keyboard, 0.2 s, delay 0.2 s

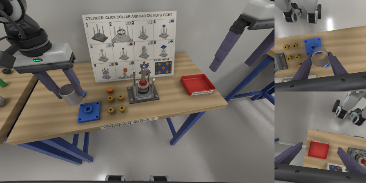R 316 226 306, 0 100 0, -98 0 -20, 128. L -236 306 248, 1 100 0, -98 1 -19, 56. Base. Head 0 50. Camera 423, 0 77 64, 100 0 0

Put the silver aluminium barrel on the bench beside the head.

L> a17 f24 s6 x10
